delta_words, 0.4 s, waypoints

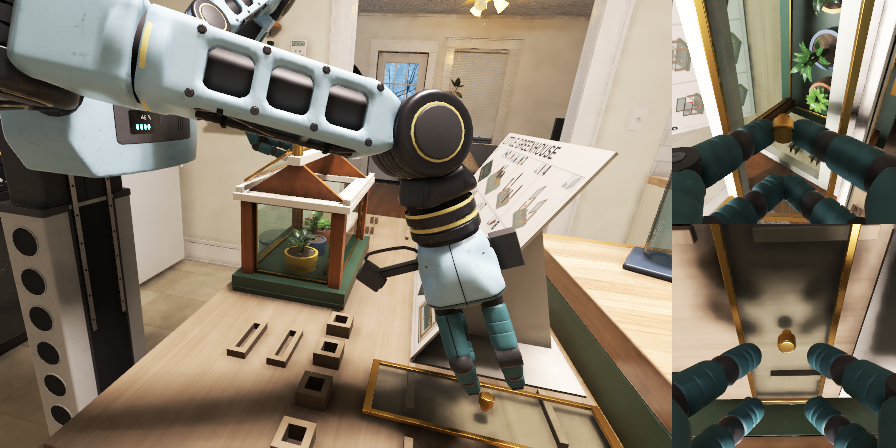R 159 217 282, 41 91 -10, 24 0 97, 25, tips 19 -20 131, 19 21 131, -19 21 131, -19 -21 131. L -78 66 645, 63 77 11, -78 60 20, 6, tips 19 11 130, 19 -12 131, -19 -5 130, -19 5 130. Base. Camera 295, 2 30 95, 100 -7 0

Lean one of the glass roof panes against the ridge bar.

R right 0 close 1i500500500m500501500r500499500 L down 13 tipaway 0 close 6t500476486i500537474m500531475r500468475 B500500500
